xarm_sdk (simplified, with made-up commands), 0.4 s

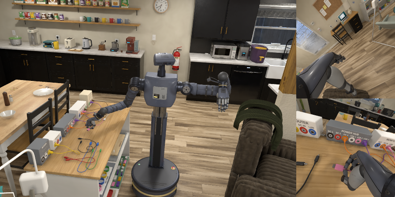R 225 -626 36, 35 -11 -93, -30 -95 0, 0, tips 18 36 106, 20 53 108, 6 44 68, -10 41 60, -21 40 55. L 410 452 472, 0 0 -100, -100 0 0, 96, tips 15 12 123, 21 -106 124, 4 -106 125, -13 -107 122, -28 -104 102. Base. Camera 1950 92 1198, -90 -10 -42, -12 99 4
right.set_servo_cartesian([224.9, -626.4, 36.2, 179.8, -21.8, -17.4])
right.set_gripper_position(0)
right.move_thumb(17.6, 35.7, 106.1)
right.move_index(19.7, 52.7, 107.8)
right.move_middle(6.0, 43.8, 68.3)
right.move_ring(-10.3, 40.7, 60.3)
right.move_little(-21.4, 40.1, 54.6)
left.set_servo_cartesian([410.1, 451.8, 472.4, 180.0, 0.0, -90.0])
left.set_gripper_position(850)
left.move_thumb(15.0, 12.0, 123.1)
left.move_index(21.1, -105.7, 124.2)
left.move_middle(4.0, -106.2, 125.3)
left.move_ring(-12.6, -106.9, 121.5)
left.move_little(-28.2, -104.4, 102.2)
base.move(0.0, 0.0, 0.0)

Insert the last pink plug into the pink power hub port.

right.set_servo_cartesian([214.1, -636.6, 52.0, 178.3, -22.7, -30.9])
right.move_thumb(17.9, 37.2, 105.6)
right.move_index(20.0, 50.3, 106.6)
right.move_middle(5.9, 43.8, 68.8)
right.move_ring(-10.5, 41.0, 60.3)
right.move_little(-20.6, 39.8, 54.8)
left.set_servo_cartesian([410.2, 451.8, 472.3, 180.0, 0.0, -90.0])
base.move(0.1, 0.0, 0.0)
